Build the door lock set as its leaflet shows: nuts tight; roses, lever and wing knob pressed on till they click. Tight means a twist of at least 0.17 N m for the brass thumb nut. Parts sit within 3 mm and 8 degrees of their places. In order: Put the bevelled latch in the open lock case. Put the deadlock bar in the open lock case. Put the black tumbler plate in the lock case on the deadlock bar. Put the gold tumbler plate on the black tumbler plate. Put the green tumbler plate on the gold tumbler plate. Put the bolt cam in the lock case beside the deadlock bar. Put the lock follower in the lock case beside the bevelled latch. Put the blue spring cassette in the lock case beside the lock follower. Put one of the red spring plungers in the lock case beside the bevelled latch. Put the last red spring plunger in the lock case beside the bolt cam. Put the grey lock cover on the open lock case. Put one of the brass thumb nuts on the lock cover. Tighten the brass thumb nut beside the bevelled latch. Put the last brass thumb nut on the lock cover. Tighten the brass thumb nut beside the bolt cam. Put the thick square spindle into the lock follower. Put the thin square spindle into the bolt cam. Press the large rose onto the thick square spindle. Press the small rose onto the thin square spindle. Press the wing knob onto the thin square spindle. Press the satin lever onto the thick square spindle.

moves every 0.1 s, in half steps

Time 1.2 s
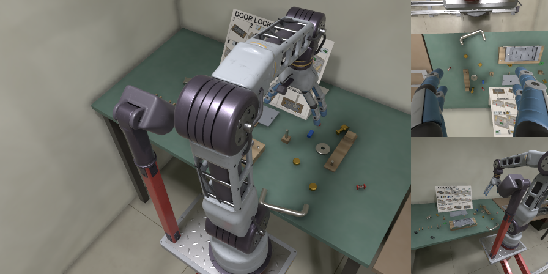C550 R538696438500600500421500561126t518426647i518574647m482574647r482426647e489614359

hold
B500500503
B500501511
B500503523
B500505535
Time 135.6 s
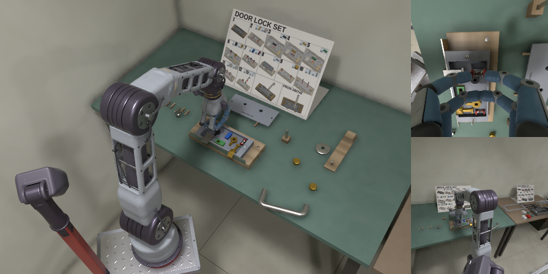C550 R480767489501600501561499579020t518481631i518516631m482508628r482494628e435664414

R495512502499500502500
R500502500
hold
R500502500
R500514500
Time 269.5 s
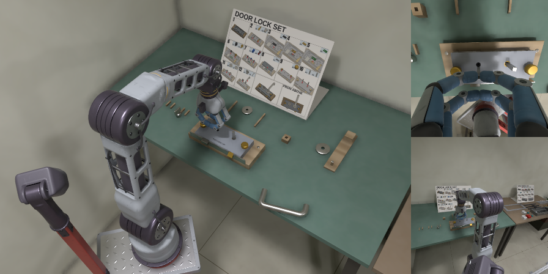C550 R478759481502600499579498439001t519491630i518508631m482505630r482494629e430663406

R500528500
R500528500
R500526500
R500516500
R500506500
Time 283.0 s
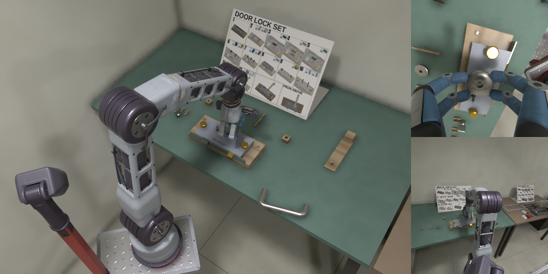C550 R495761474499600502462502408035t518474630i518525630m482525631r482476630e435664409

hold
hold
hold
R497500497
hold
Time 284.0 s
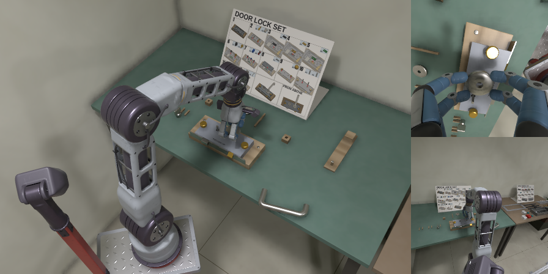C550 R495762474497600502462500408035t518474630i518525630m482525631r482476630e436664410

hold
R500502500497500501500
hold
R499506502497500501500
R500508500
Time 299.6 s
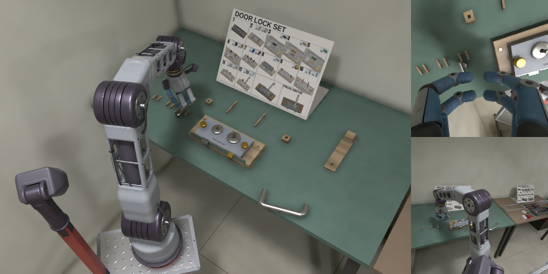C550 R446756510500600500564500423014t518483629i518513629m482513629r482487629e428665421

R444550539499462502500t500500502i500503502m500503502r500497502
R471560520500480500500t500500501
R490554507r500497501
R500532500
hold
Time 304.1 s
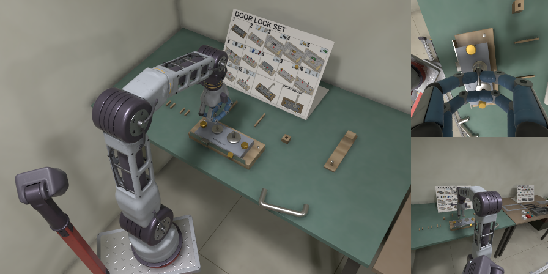C550 R482753484499600501569500572002t518491630i518508630m482505629r482495628e432663408

R515528491500482500500
hold
hold
hold
R500500500502500496500
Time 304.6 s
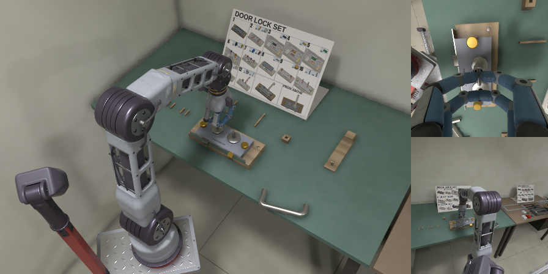C550 R484757483499600501563500578002t518491630i518508630m482505629r482495628e433663409

R500504500504500495500
R500508500504500495500
R500510500504500495500
hold
hold
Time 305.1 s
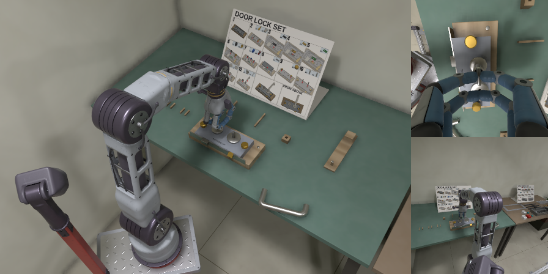C550 R484758483502600504563496578002t518491630i518508630m482505629r482495628e431663408

R500500500
hold
R500500500502500501500
R500500500501500503500
R500502500500498504500
R500506500501498503500
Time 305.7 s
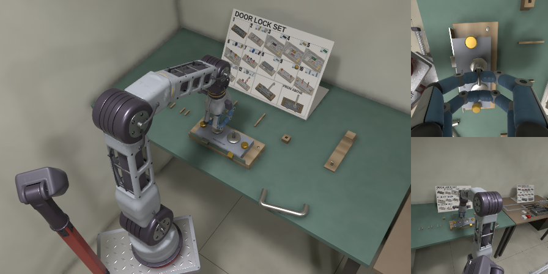C550 R484758483501600504563496578002t518491630i518508630m482505629r482495628e432663408

R500510500
hold
hold
hold
R500512500t501516489i499476482
R500522500499502497500
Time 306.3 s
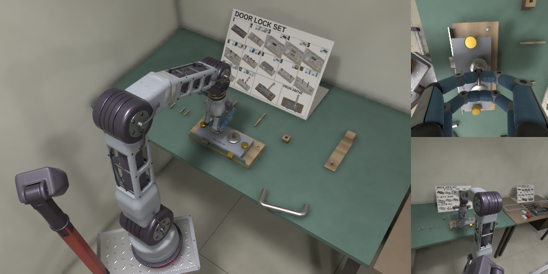C550 R484760483501600505562496578002t518491630i518508630m482505629r482495628e432663408

R500522500i499476482
R498514499i499476482
R500512500i499476482
hold
hold
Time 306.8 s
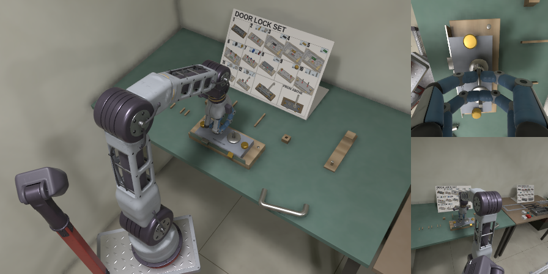C550 R484763483502600505563495578002t519491630i518509630m482505629r482495628e432663409

R499502502
R499498502
R499496502
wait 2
Rt500508495i499486492m500489493r500511493
Rt500500499i500499500m500499500r500501500
Rt500499500i500501500m500501500r500499500
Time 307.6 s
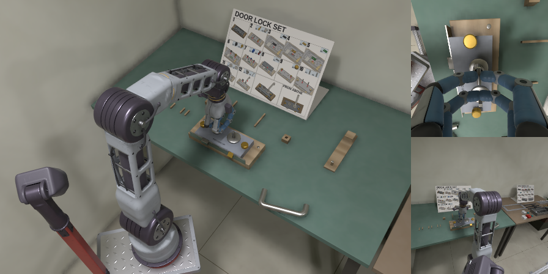C550 R484762483502600504563496578002t519491631i518509631m482505629r482494629e432663409

hold
Rt500499499i500501499m500500499r500500499
Rt500499499m500500499r500499499
Rt500495500i500505500m500504500r500496500
Rt500495500i500505500m500507501r500494501
Rt500497500i500503500
Rt500501500
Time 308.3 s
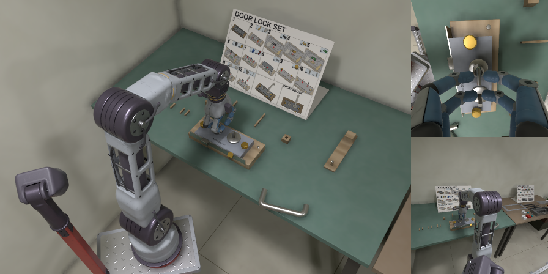C550 R484762483502600504563495578014t519484630i518515631m482512630r482488629e432663409

Rt500501500r500498501
Rt500501500
hold
Rm500501500
hold
R502486496t500497500i500503499m500504500r500496500
R503460493t500493500i500507499m500507500r500493500
R518448469501496498500t500493500i500508500m500508500r500492500
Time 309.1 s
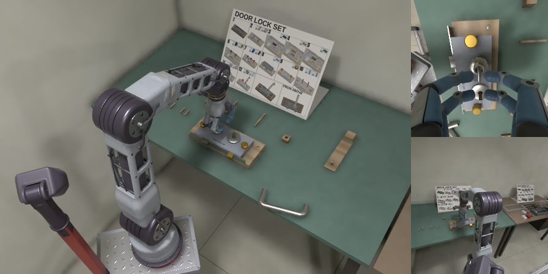C550 R485759482502600504563495578018t519482631i518517630m482517630r482483630e431663407

R540460434501492498500t500495500
R558478403503490499500
R565492391503488499500
R567500387503488499500
R567502387501488498500
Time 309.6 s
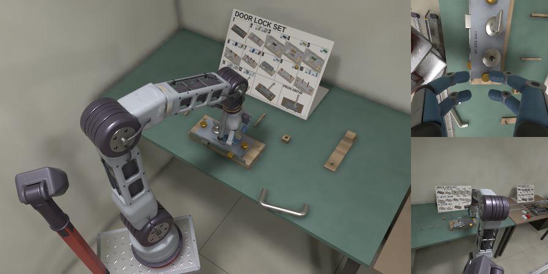C550 R498753459502600507555493583029t519477630i518523631m482523630r482478630e426662398

R568500386502488496500
R568500386502488496500
R568502386501488498500
R568502386501488498500
R570502386502488496500
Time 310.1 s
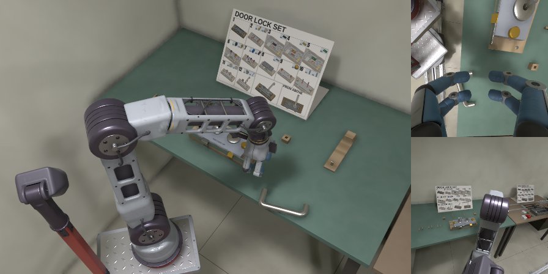C550 R516753429503599510546489588029t519477630i518523631m482523630r482477630e427662398

R569504388500488496500
R558520403499488497500
R542546429499492497500
R527566459499496497500
R512574483
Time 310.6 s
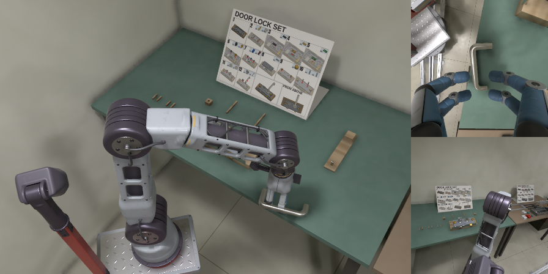C550 R528761408504599512538487591029t519477630i518523631m482523630r482477630e438663397

R503570497
R498564499500500500500
R498546499
R500522500
hold
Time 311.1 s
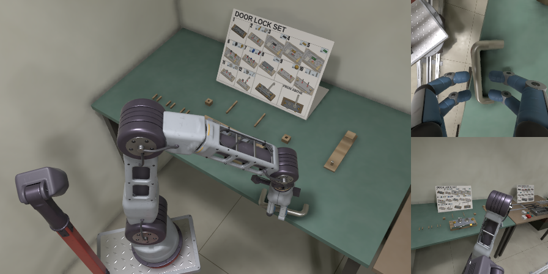C550 R529774407504599512538488592029t519477630i518523631m482523630r482477630e444664397

hold
hold
R503520497501496498500
R509540495501494498500
R508548497501494498500
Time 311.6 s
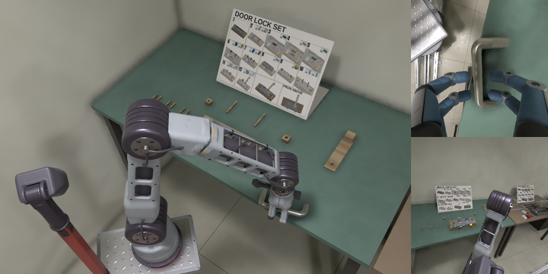C550 R529778407505599512536487592029t519477630i518523631m482523630r482477630e447665397

R503540497
R501526498
hold
hold
hold
Rt500505500i500497500m500497500r500503500
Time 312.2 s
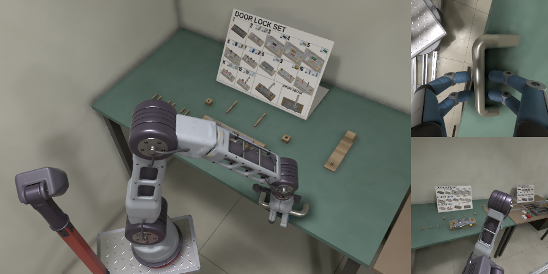C550 R530784407505599512535487593029t519477630i518523631m482523630r482477630e450666397

Rt500507500i500495500m500495500r500505500
Ri500495500
Ri500495500m500495500r500505500
Rt500499500i500495500m500495500r500505500
Rt500496500i500495500m500495500r500505500
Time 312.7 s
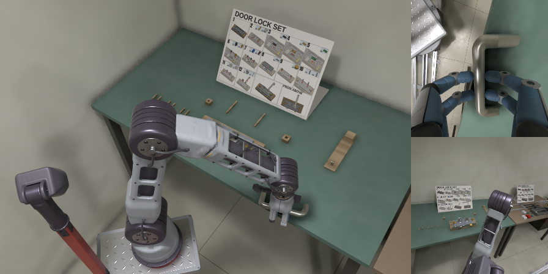C550 R530784407505599512535487593017t519484631i518516631m482516630r482484630e450666397

Ri500498500m500495500r500502500
Rt500504498i500494497m500494497r500506497
Rt500513493i500483489m500483489r500518489
Rt500520488i500474480m500474480r500527480
Rt500519488i500473479m500472479r500529478
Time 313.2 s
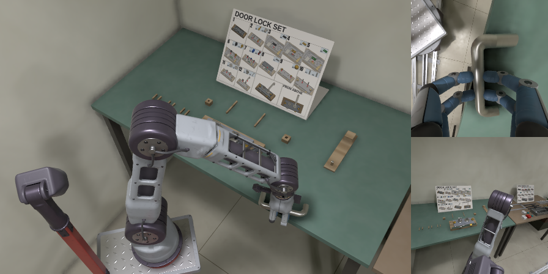C550 R530784407505599512535487593013t519484629i518514630m482514630r482485630e450666397

hold
Rm500473479
hold
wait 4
R500470500
R500440500
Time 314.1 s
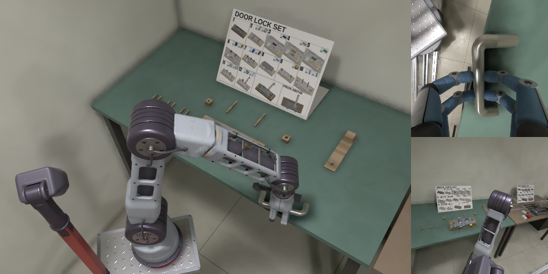C550 R530780407505599512535487593013t519485630i518514630m482514630r482485630e449665397

R500408500500498500500
R499396508497496503500
R494408534484482511500
R485436563472468518500
R481460583462458522500
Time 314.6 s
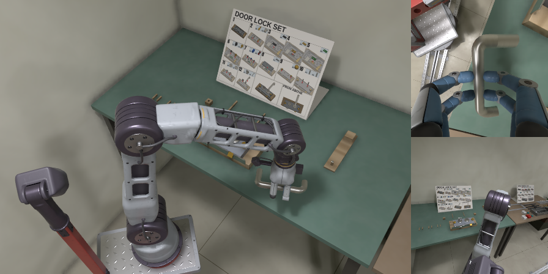C550 R528759415496600499520502598013t519485630i518514630m482514630r482485630e442664399

R478470591456454520500
R479476593453454517500
R477476592453456512500
R477478588454458506500
R475478587454460501500
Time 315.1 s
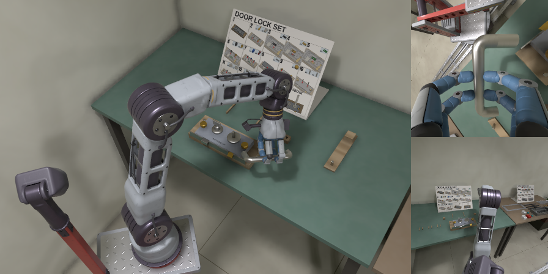C550 R522753437494590456480542588013t519485630i518514630m482514630r482485630e450667413

R474480585454462495500
R474480583456462491500
R474480578458462486500
R476482579460464482500
R475482576463464479500
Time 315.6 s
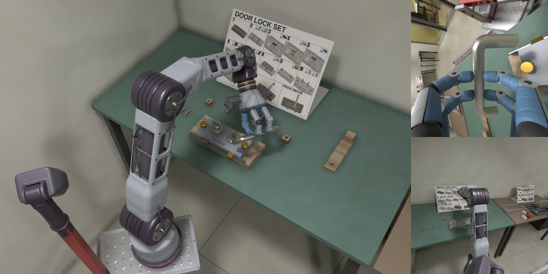C550 R516747458523565428463574556013t519485630i518514630m482514630r482485630e449671430

R476484575465464476500
R476482570468464473500
R476484568472466470500
R475482566474466469500
R475484566477464468500
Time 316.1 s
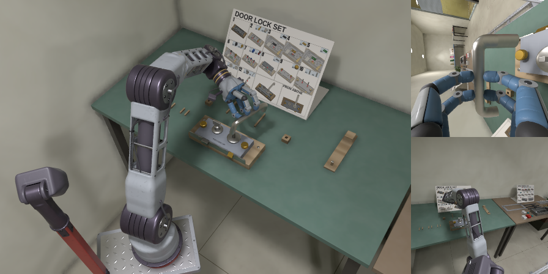C550 R511741476559535427473594522013t519485630i518514630m482514630r482485630e443675443

R477488562480464465500
R481496557484468467500
R487520540491478476500
R492542523495488487500
R497534507
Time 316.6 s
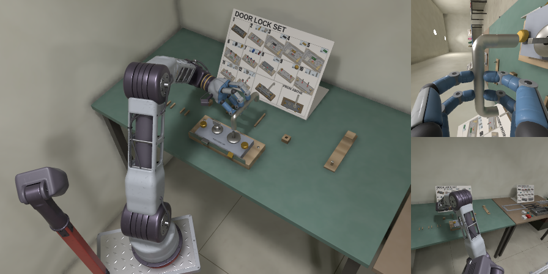C550 R507745487578513439490599508013t519485630i518514630m482514630r482485630e439679452

R499516502
hold
R500500500
R500500500
R498512504498500499500
